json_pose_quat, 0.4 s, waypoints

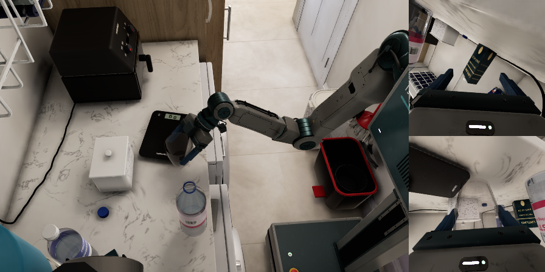R 698 -198 109, 70 31 -64, -40 91 0, 91. L 699 256 73, 84 -53 -7, 45 78 -43, 110. Camera 634 380 987, -3 -58 -81, -100 7 -1
{"right": {"position": [0.698, -0.198, 0.109], "rotation": [0.413, -0.187, 0.887, 0.089], "gripper": 0.091}, "left": {"position": [0.699, 0.256, 0.073], "rotation": [0.596, 0.042, 0.731, -0.330], "gripper": 0.110}}

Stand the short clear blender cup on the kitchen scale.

{"right": {"position": [0.742, -0.295, 0.109], "rotation": [0.423, -0.071, 0.903, 0.035], "gripper": 0.086}, "left": {"position": [0.698, 0.257, 0.073]}}
